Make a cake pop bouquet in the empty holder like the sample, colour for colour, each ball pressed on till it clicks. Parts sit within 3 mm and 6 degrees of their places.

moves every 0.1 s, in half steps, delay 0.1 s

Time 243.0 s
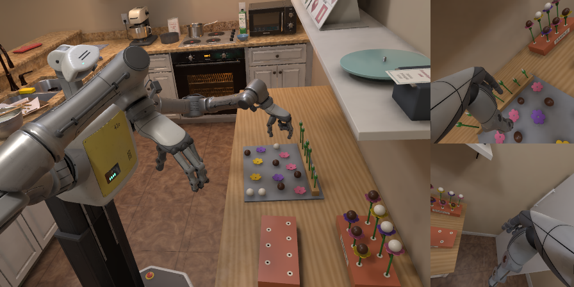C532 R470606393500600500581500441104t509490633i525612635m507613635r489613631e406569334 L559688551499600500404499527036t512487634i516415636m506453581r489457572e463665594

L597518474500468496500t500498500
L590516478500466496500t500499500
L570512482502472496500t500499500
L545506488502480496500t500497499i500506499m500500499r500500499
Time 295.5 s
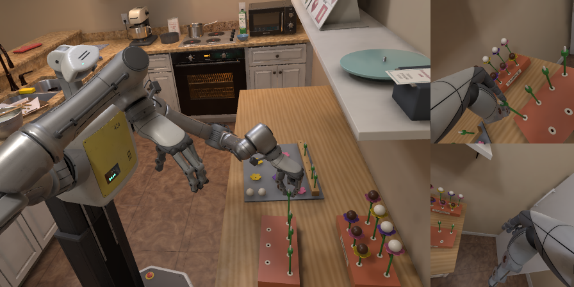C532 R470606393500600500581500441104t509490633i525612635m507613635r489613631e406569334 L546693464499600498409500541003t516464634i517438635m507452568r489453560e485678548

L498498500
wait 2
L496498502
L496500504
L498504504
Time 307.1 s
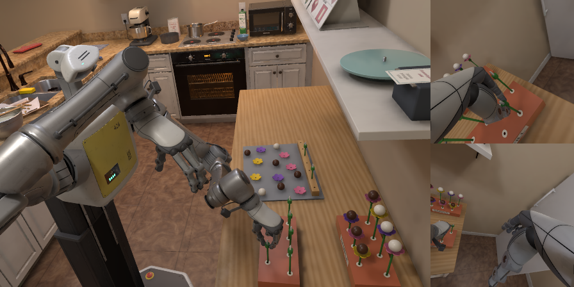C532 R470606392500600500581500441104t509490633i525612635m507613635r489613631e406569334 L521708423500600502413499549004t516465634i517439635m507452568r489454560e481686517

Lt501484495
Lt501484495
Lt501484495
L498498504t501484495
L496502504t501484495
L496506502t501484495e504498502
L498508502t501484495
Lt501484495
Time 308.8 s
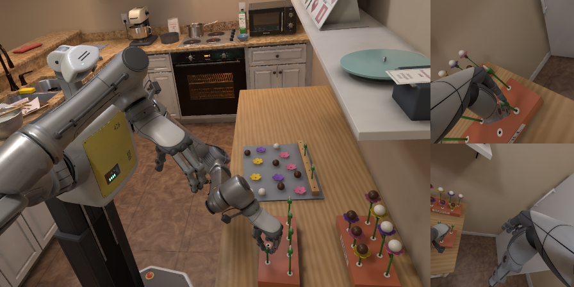C532 R470606393500600500581500441104t509490633i525612635m507613635r489613631e406569334 L521715423500600502413499549004t516465634i517439635m507452568r489454560e479688519

L498512502t501484495
Lt501484495
Lt501484495
Lt501484495
Lt501484495
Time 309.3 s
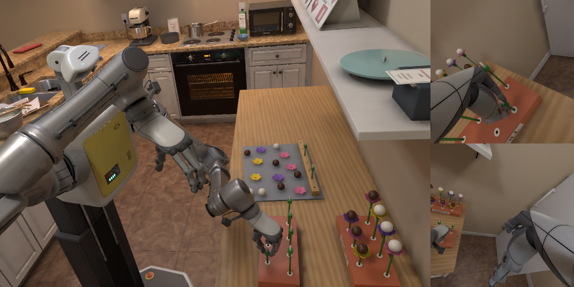C532 R470606393500600500581500441104t509490633i525612635m507613635r489613631e406569334 L521717423500600502413499549005t516466634i517438636m507452568r489454560e479689519

Lt500492498i501509497
Lt500501500i500501500
L500496502i500499500
hold
L500488502t500500499i500499500
L498472504t500501500i500499500
L498454504t499505500i499495500m500500501r500500501
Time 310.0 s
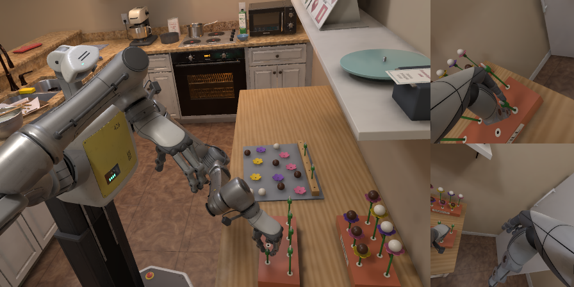C532 R470606393500600500581500441104t509490633i525612635m507613635r489613631e406569334 L521714423500600501413499549007t516468634i517437636m507452568r489454560e479688519

L500442504t499508500i499488499m500501505r500502505
L505430510t498510500i499486499m500501504r500501506
L512424523t498511500i499487500m499501508r500501506e532466505
L519424536t499507500i500492500r500501506
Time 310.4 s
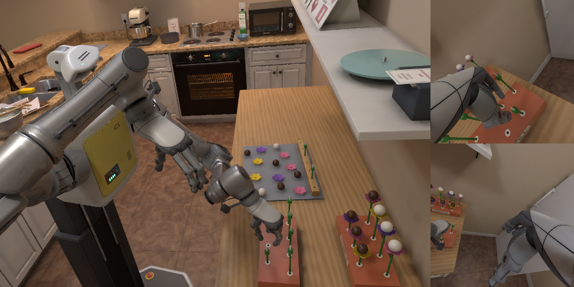C532 R470606392500600500581500441104t509490633i525612635m507613635r489613631e406569334 L522700426500600501413499549024t514478634i516422635m507453573r489455566e484683518

L526426546t499503500m500500506
L535440561t500499500r500501503
L543462578m500500502
L550482589
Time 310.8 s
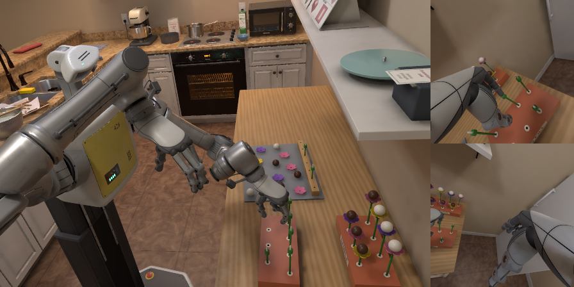C532 R470606392500600500581500441104t509490633i525612635m507613635r489613631e406569334 L530688438500600501413499549028t513481634i516419635m507453579r489457571e489678527

L554498591m500500501
L554510591
L552516591
L552518591500500500500
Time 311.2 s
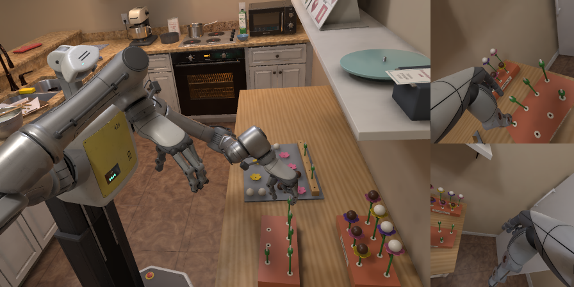C532 R470606393500600500581500441104t509490633i525612635m507613635r489613631e406569334 L541689458500600501413499549028t514480634i516419635m507453580r489457571e487677543

L552520591e490488569
L552522591e488486565
L552520589500498500500e487488557
L550520589500492500500
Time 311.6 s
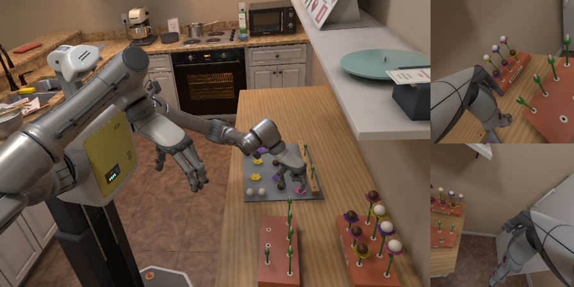C532 R470606393500600500581500441104t509490633i525612635m507613635r489613631e406569334 L553694477499600502413498549028t514480634i516419635m507453580r489457571e484675557

L550520589500486498500
L552522589500480498500
L552520589500476498500
L550520589500474498500
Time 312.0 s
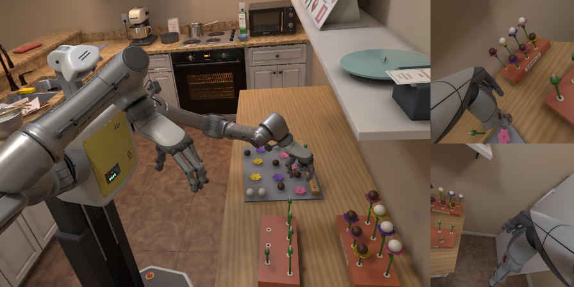C532 R470606393500600500581500441104t509490633i525612635m507613635r489613631e406569334 L564699497499600501407499537028t514480634i516419635m507453580r489457571e481674566

L550518589500472498500
L551520587500472498500
L551522587500472498500
L551520585500474498500
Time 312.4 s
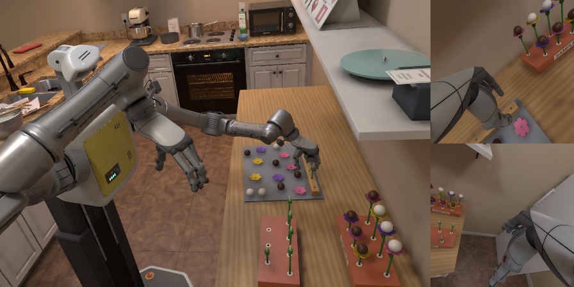C532 R470606393500600500581500441104t509490633i525612635m507613635r489613631e406569334 L575704516499600500402499517028t514480634i516419635m507453580r489457571e479673569

L547518582500476498500
L540514570500482498500
L528510549500488498500
L516504527500492498500
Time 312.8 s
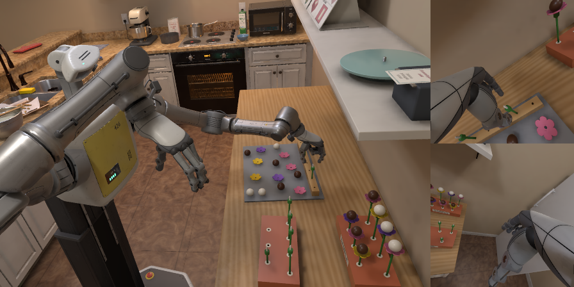C532 R470606393500600500581500441104t509490633i525612635m507613635r489613631e406569334 L584708531499600500400499504028t514480634i516419635m507453580r489457571e480672570

L505500510
hold
hold
hold
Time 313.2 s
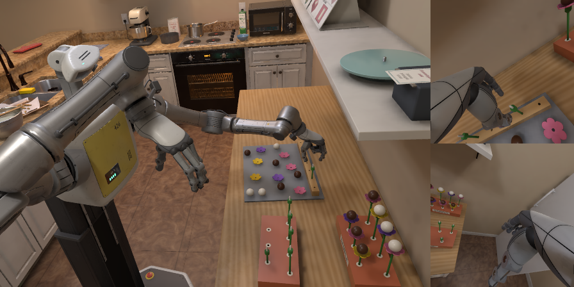C532 R470606393500600500581500441104t509490633i525612635m507613635r489613631e406569334 L585708533500600500400500502028t514480634i516419635m507453580r489457571e480672570

hold
L496498498
L496496496
L496496498
hold
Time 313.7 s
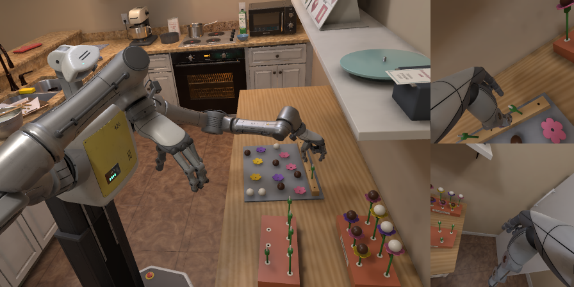C532 R470606393500600500581500441104t509490633i525612635m507613635r489613631e406569334 L585708532500600500400500502028t514480634i516419635m507453580r489457571e480672570

hold
hold
L498512500t500497500i500502500
L496526498t501496500i500504500
L496534498e499508494
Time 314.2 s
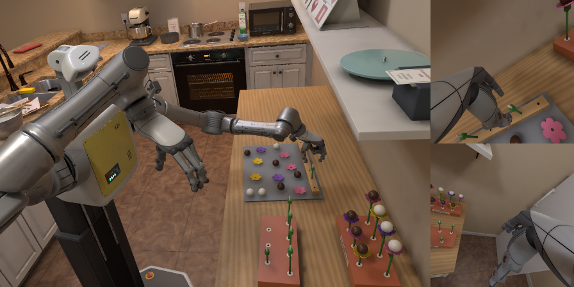C532 R470606393500600500581500441104t509490633i525612635m507613635r489613631e406569334 L585711532500600500400500502025t514478634i516420635m507453580r489457571e479673569

L496534498t501496500i500504500
L498530500i500504500
L498526500t501497500i500504500
L496514500t501497500i500504500
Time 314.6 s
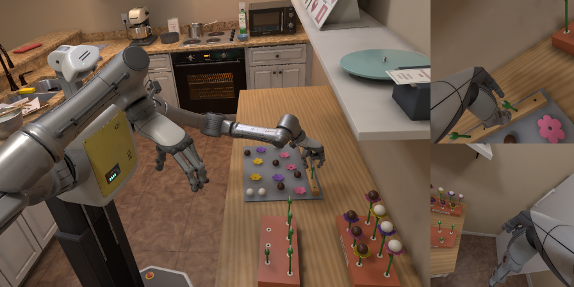C532 R470606393500600500581500441104t509490633i525612635m507613635r489613631e406569334 L585718532500600500400500502019t515474634i517425635m507453580r489457571e478675568

Li500504500
Lt501497500i500504500
Lt501497500i500504500
Li500504500
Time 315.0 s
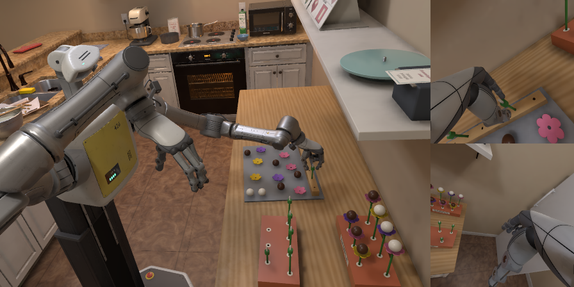C532 R470606393500600500581500441104t509490633i525612635m507613635r489613631e406569334 L585719532500600500400500502013t515471634i517429635m507453580r489457571e478675568

Lt501497500i500504500
Lt500497500i500504500
Lt500497500i500504500
Lt500497500i500504500
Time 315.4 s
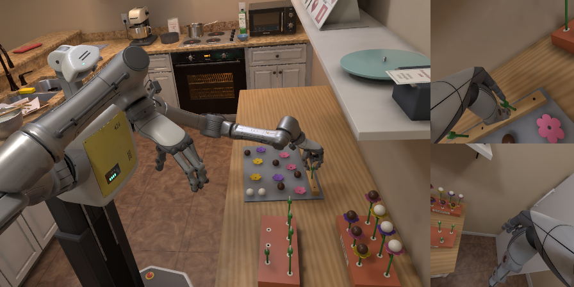C532 R470606393500600500581500441104t509490633i525612635m507613635r489613631e406569334 L585719532500600500400500502007t516467634i517434635m507453580r489457571e478675568

Lt500497500i500504500
L498498500t501497500i501505500
Lt500498500i501503499
Lt501492498i502509497m500500498r500500498
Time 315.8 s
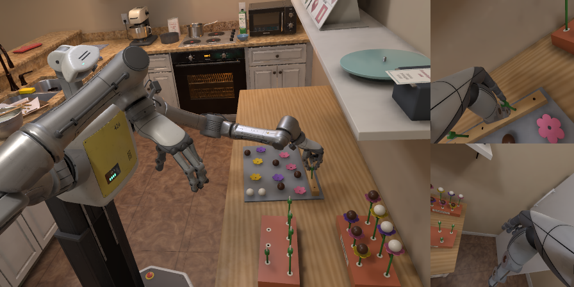C532 R470606393500600500581500441104t509490633i525612635m507613635r489613631e406569334 L585719532500600500400500502005t516466634i517437636m507453580r489457571e478675568

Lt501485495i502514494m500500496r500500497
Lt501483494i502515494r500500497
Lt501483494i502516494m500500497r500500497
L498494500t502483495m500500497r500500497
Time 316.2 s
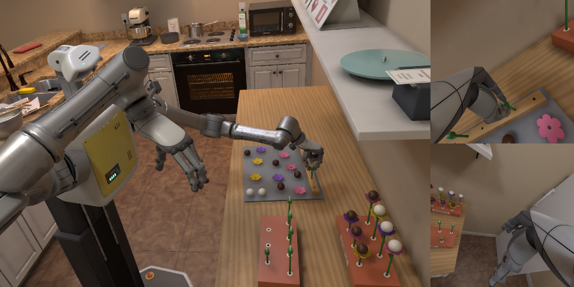C532 R470606393500600500581500441104t509490633i525612635m507613635r489613631e406569334 L585719532500600500400500502003t516465634i517438635m507453576r489457567e478675568

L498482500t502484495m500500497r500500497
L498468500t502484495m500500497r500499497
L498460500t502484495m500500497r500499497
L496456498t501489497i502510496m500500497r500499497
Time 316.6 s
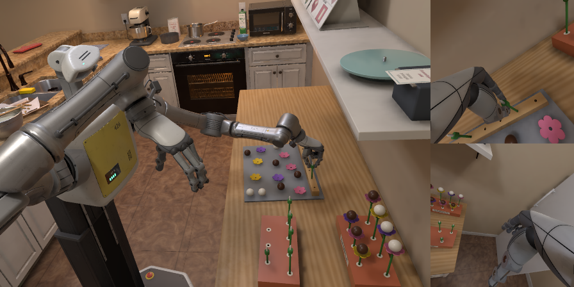C532 R470606393500600500581500441104t509490633i525612635m507613635r489613631e406569334 L585714532500600500400500502003t516465634i517438635m507453573r489456563e479674569

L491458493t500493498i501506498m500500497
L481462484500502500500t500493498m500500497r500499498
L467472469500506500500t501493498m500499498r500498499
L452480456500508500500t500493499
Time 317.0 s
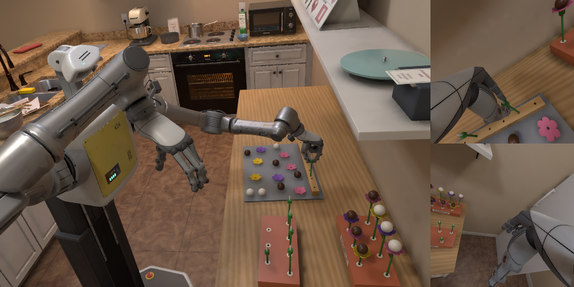C532 R470606393500600500581500441104t509490633i525612635m507613635r489613631e406569334 L581706528500600500400500504004t516465634i517437635m507452569r489454561e479673571

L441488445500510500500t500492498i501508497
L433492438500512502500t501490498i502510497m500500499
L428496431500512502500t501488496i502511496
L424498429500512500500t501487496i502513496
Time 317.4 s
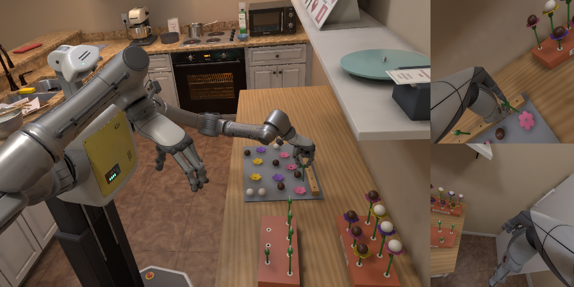C532 R470606393500600500581500441104t509490633i525612635m507613635r489613631e406569334 L568704515501600500401501512004t516465634i518438635m507452568r489453561e475677571

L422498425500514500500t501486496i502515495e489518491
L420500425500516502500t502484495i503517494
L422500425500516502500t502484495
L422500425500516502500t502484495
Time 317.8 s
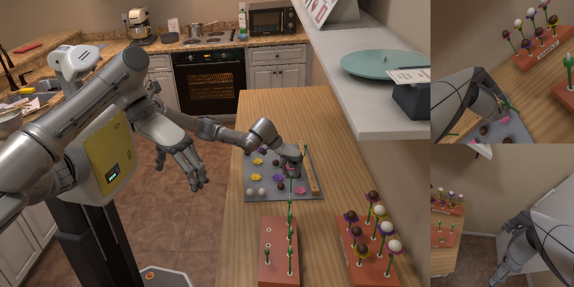C532 R470606393500600500581500441104t509490633i525612635m507613635r489613631e406569334 L552704499501600500402501522003t516464634i518438635m507452568r489453561e472682569

L422500425500516502500t502484495i502516494r500500499
L422498425500514502500t502484495
L422498425500514502500t502484495
L426498423500516502500t502484495
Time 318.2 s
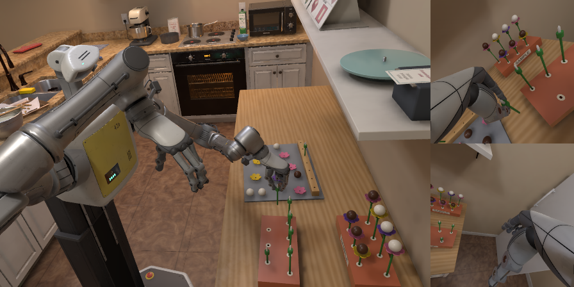C532 R470606393500600500581500441104t509490633i525612635m507613635r489613631e406569334 L536704483501600500405500533003t516464634i518438635m507452568r489453560e470687563

L435500416500514500500
L446500411500514500500
L458498406500512502500e522506432
L469498401500512502500
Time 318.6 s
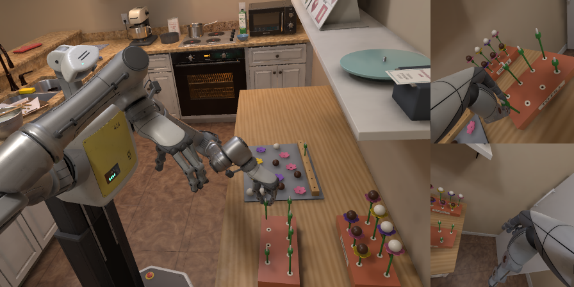C532 R470606393500600500581500441104t509490633i525612635m507613635r489613631e406569334 L525704466501600501409500541003t516464634i518438635m507452568r489453560e472690554

L482498402498512500500
L492498409498510500500t502487496i502513495
L500498430498506500500t502485495i502515494
L502498454500504500500t502484495i502516494
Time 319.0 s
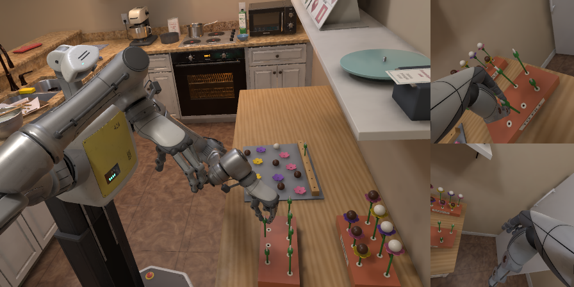C532 R470606392500600500581500441104t509490633i525612635m507613635r489613631e406569334 L522705444500600500412500548003t516465634i518438635m507452568r489453560e477690534

L502496480t502484495
L500498496498502500500t502486496i502513495
Lt502492497i501508497
Lt502494498i501506498
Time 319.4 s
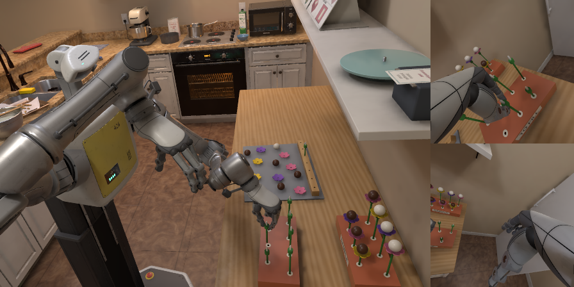C532 R470606393500600500581500441104t509490633i525612635m507613635r489613631e406569334 L523704441500600500413500550003t516464634i517438635m507452568r489453560e478689532

Lr500500501
L498498502
Lm500500501
L500498504
hold
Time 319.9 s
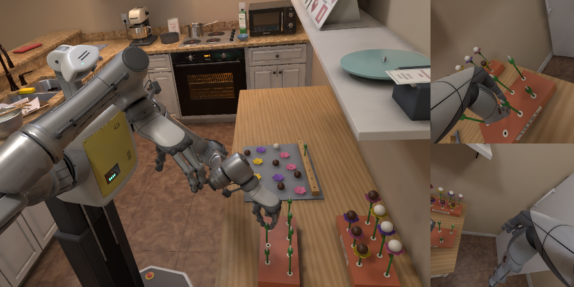C532 R470606393500600500581500441104t509490633i525612635m507613635r489613631e406569334 L523704441500600500413500550004t516465634i518437635m507452568r489453561e478689532

hold
hold
L500504504
L502510504498500498500
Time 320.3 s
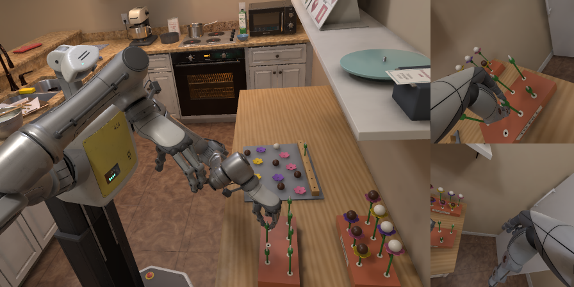C532 R470606393500600500581500441104t509490633i525612635m507613635r489613631e406569334 L523705441500600500413500550004t516465634i518437635m507452569r489453561e478689532

L502512504
L502512504498500498500
hold
L500502502
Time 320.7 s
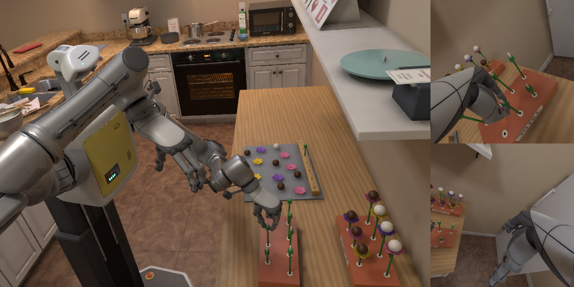C532 R470606393500600500581500441104t509490633i525612635m507613635r489613631e406569334 L524707442502600499413502550004t516465634i518437635m507452569r489453561e477690534

hold
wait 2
L498500502
L498504502
L498508502
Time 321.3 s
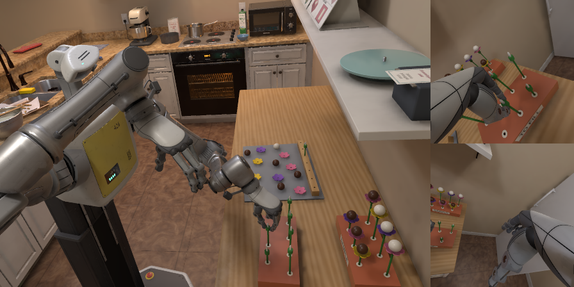C532 R470606393500600500581500441104t509490633i525612635m507613635r489613631e406569334 L524708442502600499413502550004t516465634i518437635m507452569r489453561e476691534

L498506500
hold
hold
hold
L500508504
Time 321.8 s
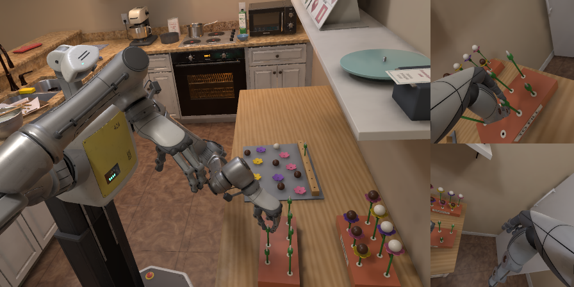C532 R470606393500600500581500441104t509490633i525612635m507613635r489613631e406569334 L524709441501600499413502550004t516465634i518437635m507452569r489453561e476691534

L500520504
L498526502
L498526502
L498522502e498502504
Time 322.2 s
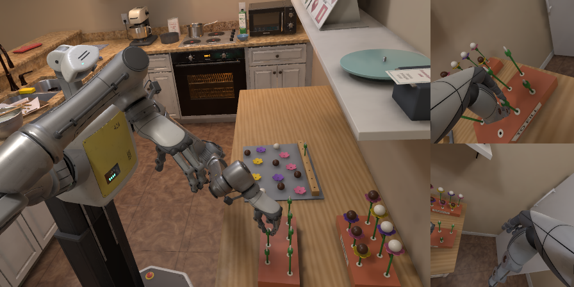C532 R470606393500600500581500441104t509490633i525612635m507613635r489613631e406569334 L524714442501600499413502550004t516465634i518437635m507452569r489453561e475692534

L498516502t503493499
L500508502t503493499
Lt503493499
Lt503493498
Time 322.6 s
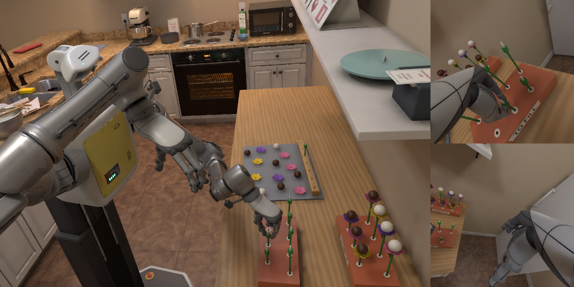C532 R470606393500600500581500441104t509490633i525612635m507613635r489613631e406569334 L524717442502600499413502550004t516465634i518437635m507452569r489453561e474693535

L498500502t503493498
Lt503493498
Lt503493499
Lt501497499i500504499
L498498502t500500499i500501500
Lt500501500i500499500
L500498502
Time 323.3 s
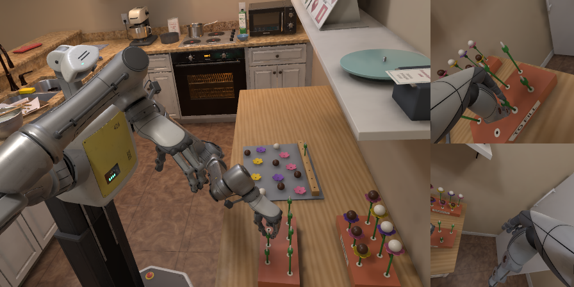C532 R470606393500600500581500441104t509490633i525612635m507613635r489613631e406569334 L524717442501600499413502550005t516466634i517437636m507452569r489453561e474693535

L500488502t500501500i500499500
L498470502t500501500i500499500
L498454502500498500500t499505500i499495500
L498444504500496500500t499508500i499490500m500502504r500502505
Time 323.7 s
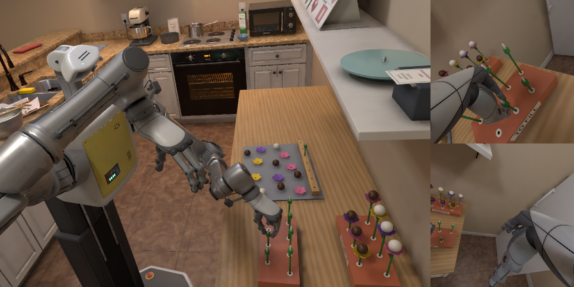C532 R470606393500600500581500441104t509490633i525612635m507613635r489613631e406569334 L524713442502600499413502549007t516467634i517435636m507452569r489453561e475692534

L492450521500490500500t498510500i499487500m500502505r500501506
L482464547500482500500t498510500i499488500m499501508r500501506
L479478574500476500500t499506500r500501505
L484490595500472502500m500499505r500502504e477512552
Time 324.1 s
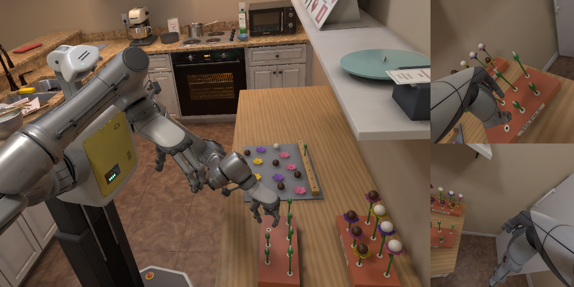C532 R470606392500600500581500441104t509490633i525612635m507613635r489613631e406569334 L522704448502600499409502541025t514479634i516421636m507454576r489455567e474692538

L497498606502468502500i500499500r500501503e477508560
L517502608502466502500m500500502
L535504605502464502500r500500501
L547504603502464500500
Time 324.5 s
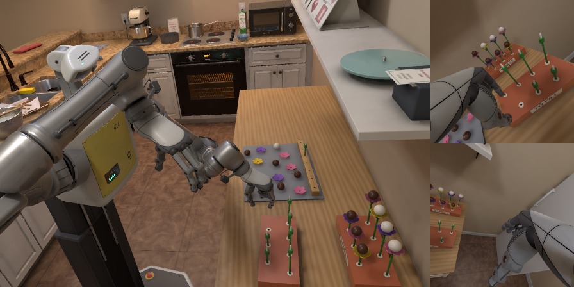C532 R470606393500600500581500441104t509490633i525612635m507613635r489613631e406569334 L523703470501600499402501518028t514480634i516419636m507453579r489456571e468694550

L554504599502466500500
L556504597502468500500e498486542
L558502595502472500500
L560502596502478500500
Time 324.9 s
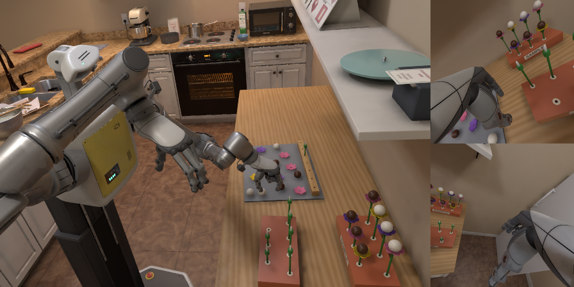C532 R470606393500600500581500441104t509490633i525612635m507613635r489613631e406569334 L534704491500600499400500494028t514480634i516419636m507453580r489457571e467692559

L560502596502486500500
L560502596
L558502593e495470554
L556502593e497468552
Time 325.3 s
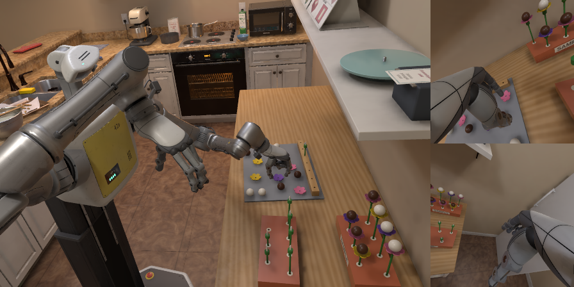C532 R470606393500600500581500441104t509490633i525612635m507613635r489613631e406569334 L547705512499600500401499485028t514480634i516419636m507453580r489457571e466687570

L558502593e498470544
L558502593e499472538
L558502593e501470532
L558502593e506470529
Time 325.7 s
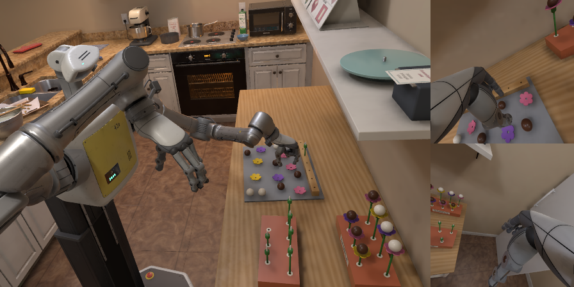C532 R470606393500600500581500441104t509490633i525612635m507613635r489613631e406569334 L560706532499600500401499485028t514480634i516419636m507453580r489457571e465680579

L556502593
L556502593
L558500591
L558500591
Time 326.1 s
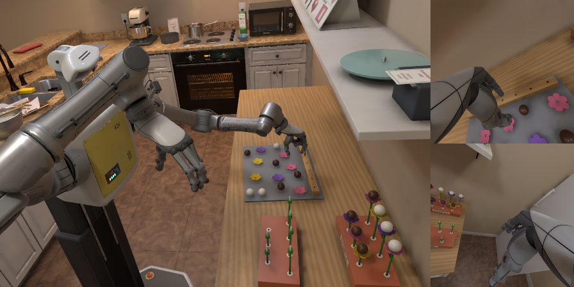C532 R470606393500600500581500441104t509490633i525612635m507613635r489613631e406569334 L572707553499600500401499485028t514480634i516419636m507453580r489457571e468673583

L556500591
L555500585
L546500574
L534500553
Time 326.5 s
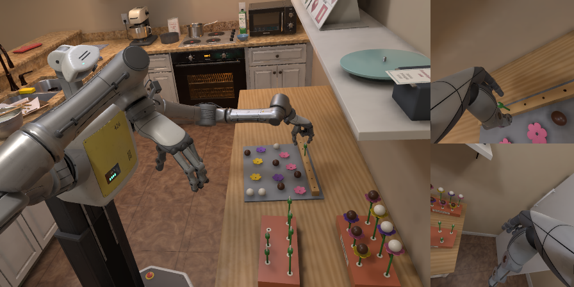C532 R470606393500600500581500441104t509490633i525612635m507613635r489613631e406569334 L585708572499600500401499485028t514480634i516419636m507453580r489457571e474667583

L519500530
L505498510
hold
hold
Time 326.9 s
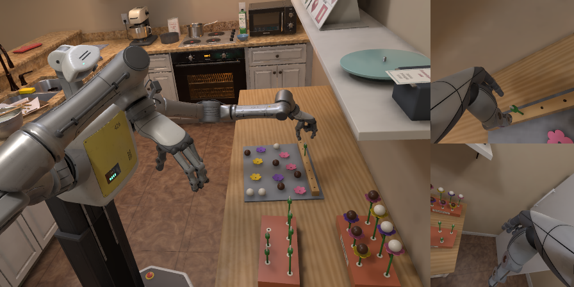C532 R470606393500600500581500441104t509490633i525612635m507613635r489613631e406569334 L589708578499600500401499485028t514480634i516419636m507453580r489457571e475665582

hold
hold
hold
L498496496
L499496494
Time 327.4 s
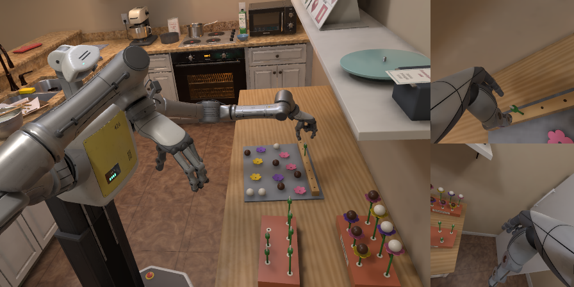C532 R470606393500600500581500441104t509490633i525612635m507613635r489613631e406569334 L589708578500600500401500485028t514480634i516419636m507453580r489457571e475665582

hold
hold
hold
L494510497t500497500i500505500
L490524495t501495500i500506500
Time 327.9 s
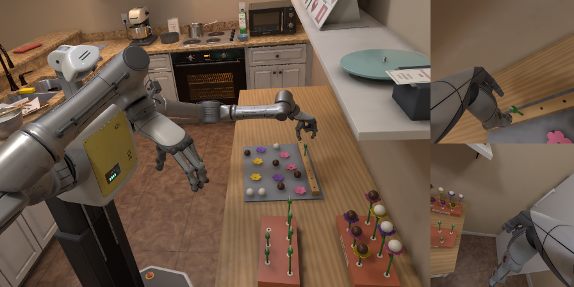C532 R470606393500600500581500441104t509490633i525612635m507613635r489613631e406569334 L589708578500600500401500485028t514480634i516419636m507453580r489457571e475666582

L491532493i500506500
L494532495t501496500i500507500
L496530498t501496500i500507499
L496526500i500507499
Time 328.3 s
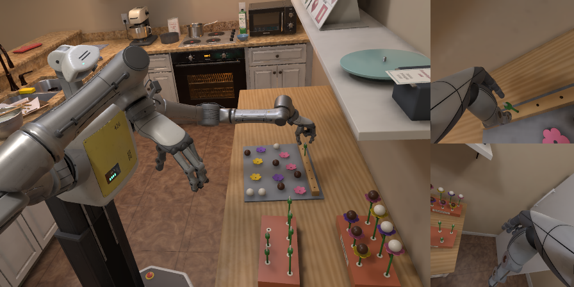C532 R470606393500600500581500441104t509490633i525612635m507613635r489613631e406569334 L588716577500600500401500485018t514475634i516427636m507453580r489457571e474669580

L496514498t500496500i500506500
Lt500496500
Lt501496500i501504500
L498496500t501496500i501506500
